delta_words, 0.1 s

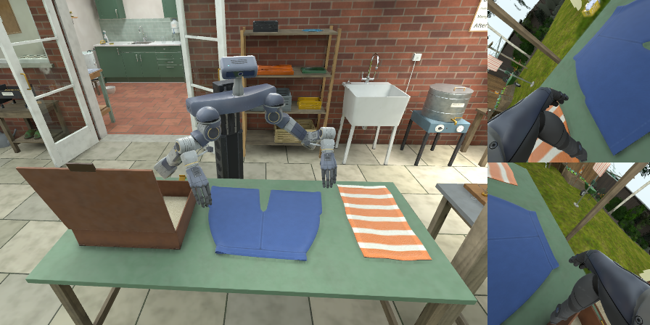R -190 730 922, 0 100 0, 51 0 -86, 96, tips 15 -12 123, 21 106 124, 4 106 125, -13 107 122, -28 104 102. L 406 797 1130, 12 99 -4, 20 2 98, 96, tips 15 12 123, 21 -106 124, 4 -106 125, -13 -107 122, -28 -104 102. Base. Camera 1744, -1 52 85, 100 2 0

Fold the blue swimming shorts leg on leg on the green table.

R right 0 tipaway 0 L down 16 away 16 tipaway 1 ccw 1 tipleft 4 B500500500
